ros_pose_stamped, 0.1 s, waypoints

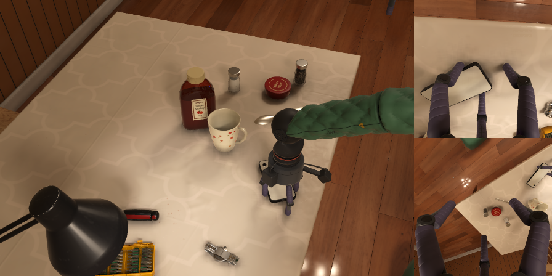R 553 -189 382, 0 0 -100, 0 100 0, 102. L 690 172 9, -3 4 -100, -50 86 5, 79. Camera 566 884 973, 29 -63 -72, -93 -37 -5
right_pose: {position: {x: 0.5528, y: -0.1888, z: 0.3818}, orientation: {x: 0.000, y: -1.000, z: -0.001, w: 0.001}}
right_gripper: {position: 0.1019}
left_pose: {position: {x: 0.6903, y: 0.1716, z: 0.0086}, orientation: {x: 0.261, y: -0.965, z: -0.024, w: 0.008}}
left_gripper: {position: 0.0791}

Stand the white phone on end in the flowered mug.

right_pose: {position: {x: 0.5529, y: -0.1881, z: 0.3820}, orientation: {x: 0.000, y: -1.000, z: 0.000, w: 0.000}}
left_pose: {position: {x: 0.6960, y: 0.1745, z: 0.0187}, orientation: {x: 0.259, y: -0.965, z: -0.026, w: 0.007}}
left_gripper: {position: 0.0670}
